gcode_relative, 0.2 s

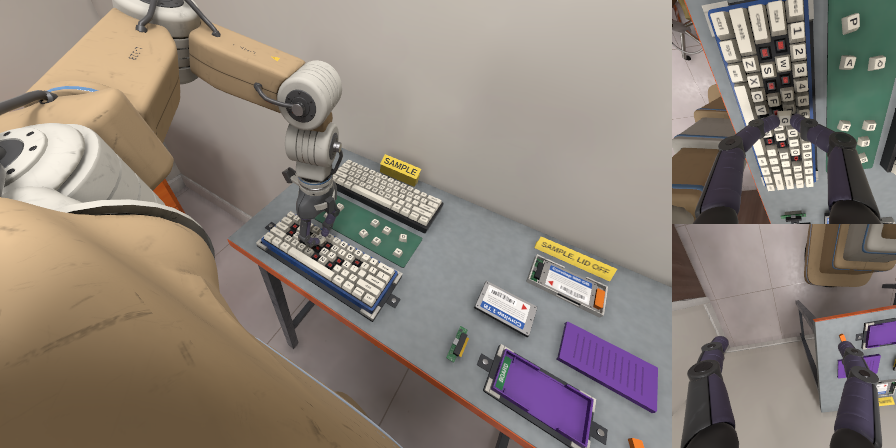R 326 -426 219, 0 0 -100, 0 100 0, 126, tips 0 -74 146, 0 74 147. L 303 369 63, 1 1 -100, 99 12 1, 11, tips 0 15 146, 0 -12 146. Base. Head 48 50. Camera 69 57 568, 43 48 -77, 74 -67 0

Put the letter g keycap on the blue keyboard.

T1 G91 G1 X0.1 Y-0.4 Z-0.2
T2 G91 G1 X-6.5 Y-1.6 Z-4.0 A-0.1 B-0.1 C3.3 S0.0
